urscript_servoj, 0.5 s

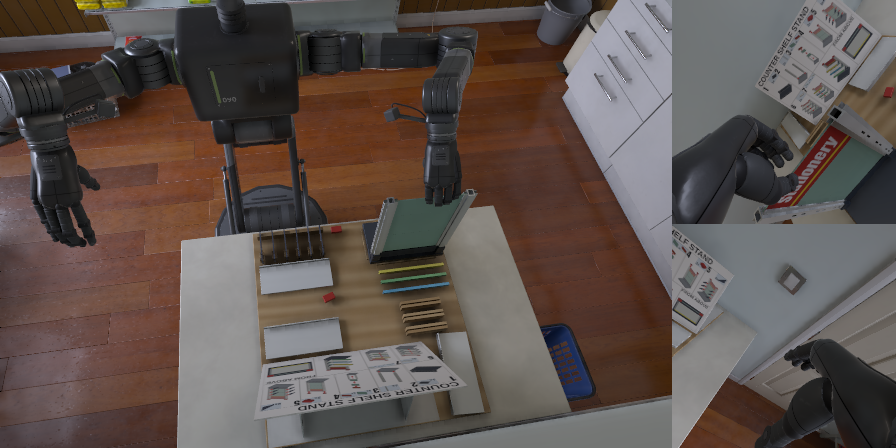R joints 104 53 -58 99 -103 104 -139, 472 -281 1278, 0 0 -100, 100 0 0, 96, tips 15 -12 123, 21 106 124, 4 106 125, -13 107 122, -28 104 102. L joints 122 79 -98 109 83 -77 13, 445 408 1169, 5 21 -98, -97 25 0, 16, tips 15 -31 125, 21 -63 126, 4 -62 126, -12 -62 122, -28 -64 109. Torso joints 337. Base. Camera 930 76 1981, -47 11 -88, 15 99 4
servoj([1.8144, 0.9214, -1.0205, 1.7254, -1.7907, 1.8090, -2.4334]) # right
rq_move(0) # right
set_thumb([0.015, -0.012, 0.123]) # right
set_index([0.021, 0.106, 0.124]) # right
set_middle([0.004, 0.106, 0.125]) # right
set_ring([-0.013, 0.107, 0.122]) # right
set_little([-0.028, 0.104, 0.102]) # right
servoj([2.1356, 1.3760, -1.7135, 1.9022, 1.4454, -1.3400, 0.2188]) # left
rq_move(213) # left
set_thumb([0.015, -0.031, 0.125]) # left
set_index([0.021, -0.063, 0.126]) # left
set_middle([0.004, -0.062, 0.126]) # left
set_ring([-0.012, -0.062, 0.122]) # left
set_little([-0.028, -0.064, 0.109]) # left
set_torso([0.337])
set_base([0.000, 0.000, 0.0000])

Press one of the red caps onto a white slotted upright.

rq_move(0) # left
set_thumb([0.015, 0.013, 0.123]) # left
set_index([0.023, -0.106, 0.124]) # left
set_middle([0.006, -0.107, 0.126]) # left
set_ring([-0.010, -0.040, 0.069]) # left
set_little([-0.021, -0.039, 0.061]) # left
set_base([0.000, 0.000, -0.0001])
